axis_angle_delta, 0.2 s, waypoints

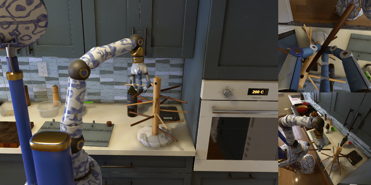R 312 -307 389, -5 -12 -99, 41 90 -13, 8, tips 0 -18 147, 4 6 146, -9 6 145. Base. Camera -969 -372 906, 92 5 -38, 6 -100 1

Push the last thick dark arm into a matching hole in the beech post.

position: 1.2 -1.8 -0.3; rotation: -0.98 0.17 0.03 0.7; gripper: 0.0; thumb: 0.0 0.6 -0.2; index: -0.5 -0.5 -0.4; middle: 0.3 -0.2 -0.2
base: 0.0 0.0 0.0
